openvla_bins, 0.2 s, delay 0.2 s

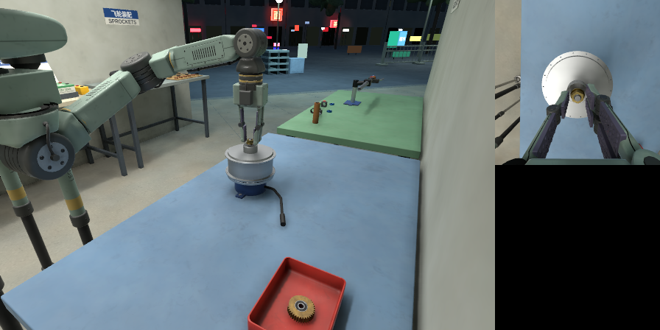R 9 -84 785, 0 90 43, 94 14 -30, 28. Base. Camera 1234, 0 -90 -43

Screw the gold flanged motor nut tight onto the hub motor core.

128 128 128 127 53 92 60 128 128 128
